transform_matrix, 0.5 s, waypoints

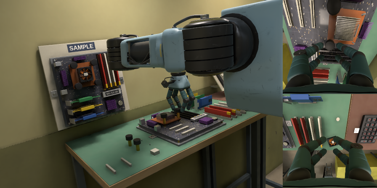R 385 -326 126, 0 0 -100, 0 -100 0, 16, tips 19 -16 131, 19 16 131, -19 16 131, -19 -17 131. L 440 -31 74, 0 0 -100, 100 9 0, 30, tips 18 23 131, 19 -23 131, -19 -23 131, -19 22 131. Base. Camera -227 592 350, 82 -54 -22, -57 -82 -11
right matrix: 1.000 0.002 0.000 0.385 0.002 -1.000 0.000 -0.326 0.000 0.000 -1.000 0.126; gripper: 0.016; thumb: 0.019 -0.016 0.131; index: 0.019 0.016 0.131; middle: -0.019 0.016 0.131; ring: -0.019 -0.017 0.131
left matrix: -0.085 0.996 0.003 0.440 0.996 0.085 -0.004 -0.031 -0.004 0.003 -1.000 0.074; gripper: 0.030; thumb: 0.018 0.023 0.131; index: 0.019 -0.023 0.131; middle: -0.019 -0.023 0.131; ring: -0.019 0.022 0.131
base: 0.000 0.000 0.000

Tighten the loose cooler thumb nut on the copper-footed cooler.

right thumb: 0.018 -0.016 0.131; index: 0.019 0.017 0.131; ring: -0.019 -0.016 0.131
left matrix: -0.993 0.116 0.003 0.457 0.116 0.993 -0.005 -0.015 -0.004 -0.005 -1.000 0.075; ring: -0.019 0.023 0.131
